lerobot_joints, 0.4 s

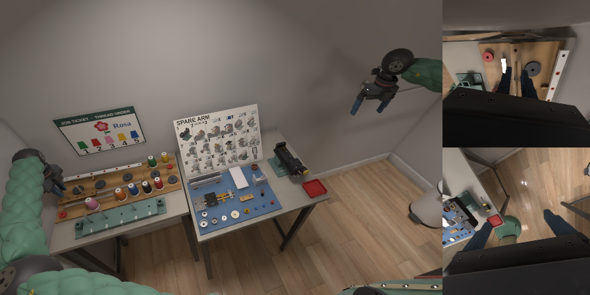R joints 86 59 -79 107 -90 97 -132, 754 -341 1189, 0 0 -100, 0 -100 0, 110. L joints 48 69 -47 48 77 -83 61, 694 982 937, 0 0 -100, 100 -7 0, 20. Torso joints 802. Base. Camera 125 361 1722, 68 -9 -73, -13 -99 0
{"right_j1.pos": 85.7, "right_j2.pos": 58.6, "right_j3.pos": -78.9, "right_j4.pos": 106.5, "right_j5.pos": -90.2, "right_j6.pos": 97.5, "right_j7.pos": -132.3, "right_grip.pos": 100, "left_j1.pos": 48.0, "left_j2.pos": 68.6, "left_j3.pos": -46.8, "left_j4.pos": 48.2, "left_j5.pos": 77.5, "left_j6.pos": -82.7, "left_j7.pos": 60.7, "left_grip.pos": 18, "t1.pos": 802.0, "forward.pos": 0.0, "left.pos": 0.0, "turn_left.pos": 0.0}

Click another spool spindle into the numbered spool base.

{"right_j1.pos": 85.7, "right_j2.pos": 58.5, "right_j3.pos": -78.9, "right_j4.pos": 106.5, "right_j5.pos": -90.2, "right_j6.pos": 97.5, "right_j7.pos": -132.3, "right_grip.pos": 100, "left_j1.pos": 47.6, "left_j2.pos": 69.0, "left_j3.pos": -46.8, "left_j4.pos": 49.0, "left_j5.pos": 77.4, "left_j6.pos": -82.1, "left_j7.pos": 61.2, "left_grip.pos": 0, "t1.pos": 801.9, "forward.pos": 0.0, "left.pos": -0.1, "turn_left.pos": 0.0}
